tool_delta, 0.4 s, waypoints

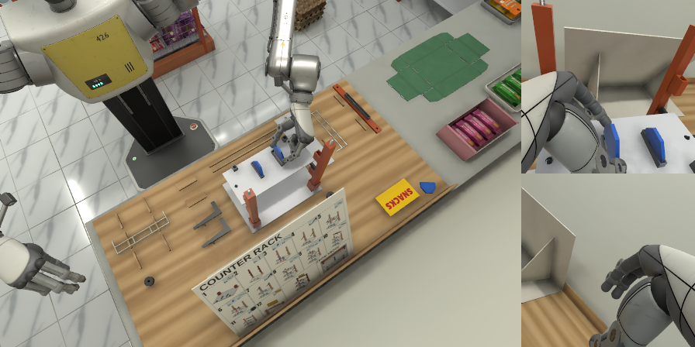R -435 642 29, 40 89 -24, 76 -47 -46, 57, tips 13 14 134, 26 87 136, 6 88 136, -11 44 72. L 41 721 363, -57 73 -39, -57 0 82, 30, tips 13 -17 134, 16 -77 135, 7 -49 67, -11 -47 60. Base. Camera 1701, -2 92 38, 100 2 0

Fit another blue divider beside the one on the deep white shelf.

R500500500500500500499t500500500i500500500m500501500r500500499 L502500501500500500485t498478496i503519495m500500501r500500500 B500500500
